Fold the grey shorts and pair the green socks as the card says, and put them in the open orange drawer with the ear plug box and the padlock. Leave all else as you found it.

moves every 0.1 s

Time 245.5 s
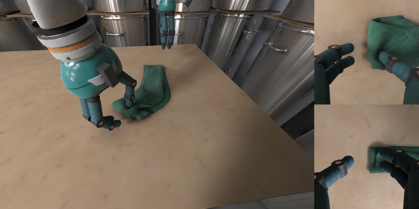C545 R506539373501600500517500402040t500471645i512528646m488528647e563450336 L478553295509599514555483582038t500528645i512473646m488473646e428452246 E458545

L496500493495500503500
L496500493495500503500
L495499493496500503500
L495499494496500503500
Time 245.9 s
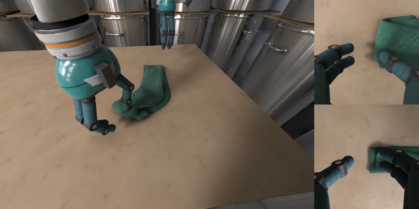C545 R506539373500600500517500402040t500471645i512528646m488528647e564450336 L476553291505600507556491582038t500528645i512473646m488473646e429451247 E458545

L495499494496500502500
L497497495497500502500
L498494496498500502500
L499492497498500501500
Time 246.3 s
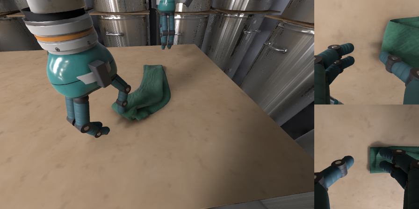C545 R506539373500600500517500402040t500471645i512528646m488528647e564450336 L475552289501600503556497583038t500528645i512473646m488473646e429450247 E458545

L499492499498500501500
L499492500
L501493501499499501500
L503495504
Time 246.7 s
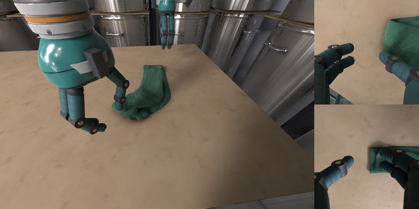C545 R506539373500600500517500402040t500471645i512528646m488528647e564450336 L474548289500600501556500583038t500528645i512473646m488473646e429448247 E458545

L504496506499498500500
L504496507500497500500
L504497507500497500500
L504497508500497500500
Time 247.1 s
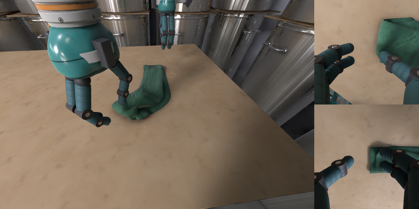C545 R506539373501600500517500402040t500471645i512528646m488528647e564450336 L476547292500600500552500585038t500528645i512473646m488473646e431448248 E458545

L504497507500497500500
L504497507500497500500
L504497507500497500500
L504497508500497500500
